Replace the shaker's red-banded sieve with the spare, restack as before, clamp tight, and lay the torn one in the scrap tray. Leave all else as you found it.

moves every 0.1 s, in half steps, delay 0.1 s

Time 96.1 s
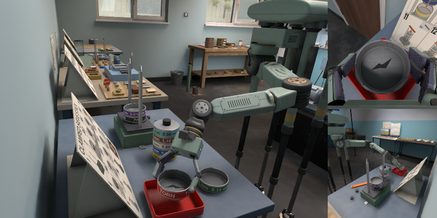C521 R512607385465564432411501546101e621552447

hold
R498518501502498501500
R496538499
R498548499500498500500
R498546501
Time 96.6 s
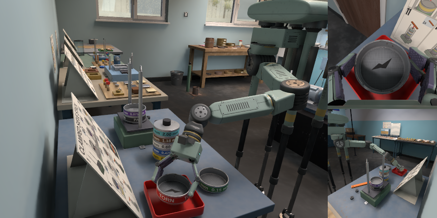C521 R512613385465564432411500545101e620555447

R499536502
R501526502
R500512500
R500506500500500500510
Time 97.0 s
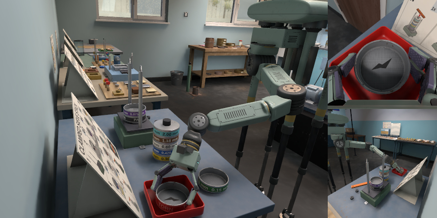C521 R512620385465564432411500545101e618559448

R500502500500500500508
R502500499
hold
hold
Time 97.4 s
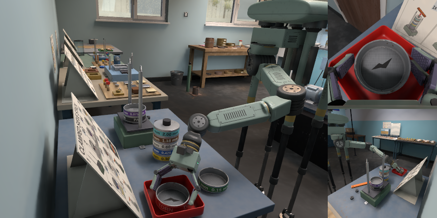C521 R512620385465564432411500545109e618560448

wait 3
R500488500
R500474500e503478497
R500458500
R504450505500500500511
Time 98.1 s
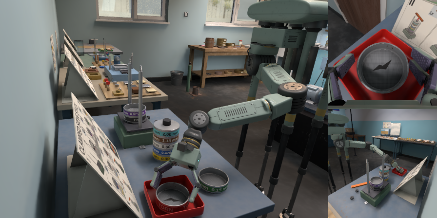C521 R512615385465564431411500545109e619556447

R524448518500502500500
R548454536500504500500
R570474548500504500500
R583494557502504499500
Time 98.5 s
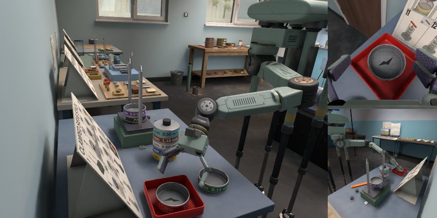C521 R519606390464564432412500547120e626552447

R586508560502506499500
R589508561500506500500
R587508562500504500500
R580508558502504499500
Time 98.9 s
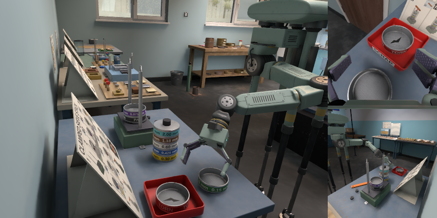C521 R540607405461564434414500551120e652551452

R564506546502504499500
R547504532
R523504516
hold
